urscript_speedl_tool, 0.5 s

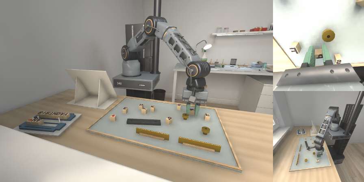R 249 283 525, 0 100 0, -95 0 30, 23. Base. Camera 312, 0 33 94, 100 1 0

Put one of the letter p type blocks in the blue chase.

speedl(in_tool([0.022, 0.050, -0.101, 0.00, 0.00, -0.13]), a=5)
rq_move(255)
set_base([0.000, 0.000, 0.000])
